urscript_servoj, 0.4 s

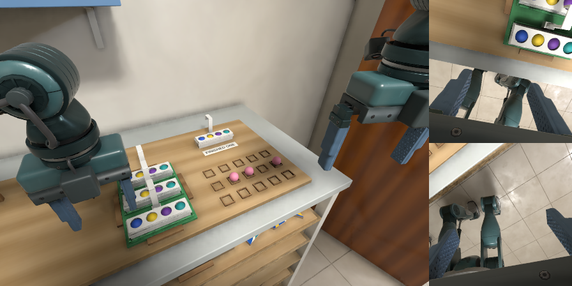R joints 129 65 -96 122 -60 105 -119, 323 -258 256, 0 0 -100, 0 -100 0, 110. L joints 115 44 -96 126 -70 89 -79, 337 138 173, 2 0 -100, 34 -94 0, 70. Torso joints 356. Base. Camera 116 -10 450, 81 -10 -58, -12 -99 0
servoj([2.2440, 1.1275, -1.6678, 2.1322, -1.0431, 1.8412, -2.0776]) # right
rq_move(0) # right
servoj([2.0067, 0.7691, -1.6756, 2.1934, -1.2202, 1.5541, -1.3861]) # left
rq_move(92) # left
set_torso([0.356])
set_base([0.000, 0.000, 0.0000])

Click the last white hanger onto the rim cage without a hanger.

servoj([2.2433, 1.1279, -1.6683, 2.1336, -1.0445, 1.8405, -2.0772]) # right
servoj([2.0223, 0.8020, -1.6845, 2.2362, -1.1981, 1.5452, -1.3784]) # left
set_base([0.000, 0.000, 0.0001])
